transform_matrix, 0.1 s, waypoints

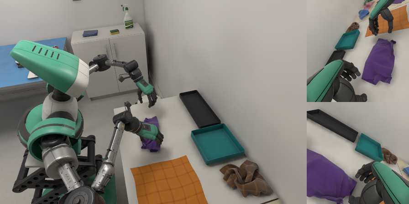R 488 -179 76, 1 12 -99, 99 -14 -1, 48, tips 15 16 124, 21 78 125, 4 78 125, -13 79 122, -28 81 110. L 519 67 103, -6 -4 -100, -65 76 1, 47, tips 15 -16 124, 21 -78 125, 4 -78 126, -13 -79 122, -28 -81 110. Base. Camera 391 -791 802, 15 77 -63, 97 -24 -5
right matrix: 0.138 0.990 0.010 0.488 0.983 -0.139 0.117 -0.179 0.117 -0.006 -0.993 0.076; gripper: 0.048; thumb: 0.015 0.016 0.124; index: 0.021 0.078 0.125; middle: 0.004 0.078 0.125; ring: -0.013 0.079 0.122; little: -0.028 0.081 0.110
left matrix: -0.755 -0.653 -0.058 0.519 -0.653 0.757 -0.036 0.067 0.067 0.011 -0.998 0.103; gripper: 0.047; thumb: 0.015 -0.016 0.124; index: 0.021 -0.078 0.125; middle: 0.004 -0.078 0.126; ring: -0.013 -0.079 0.122; little: -0.028 -0.081 0.110
base: 0.000 0.000 0.000

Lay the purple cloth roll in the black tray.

right matrix: 0.129 0.992 0.009 0.487 0.985 -0.129 0.115 -0.179 0.115 -0.006 -0.993 0.076; gripper: 0.047; thumb: 0.015 0.015 0.124; little: -0.028 0.081 0.109
left matrix: -0.657 -0.753 -0.043 0.522 -0.751 0.659 -0.050 0.061 0.066 0.000 -0.998 0.102; middle: 0.004 -0.078 0.125
base: -0.001 0.000 0.000
